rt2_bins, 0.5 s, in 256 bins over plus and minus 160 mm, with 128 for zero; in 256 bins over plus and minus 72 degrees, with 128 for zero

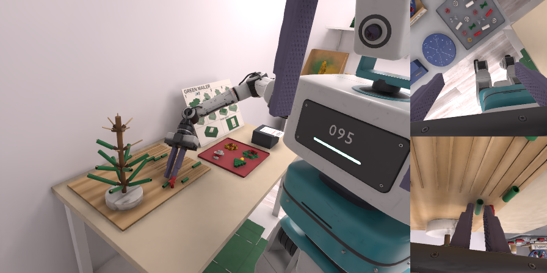R 304 -488 36, 49 52 -70, -62 77 14, 18. L 353 122 502, 0 0 -100, 0 -100 0, 128. Base. Camera 544 249 581, -41 -80 -43, -91 42 8

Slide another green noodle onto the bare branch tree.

0 131 131 123 128 128 127 219 128 128 128 128 128 128 0 128 128 128
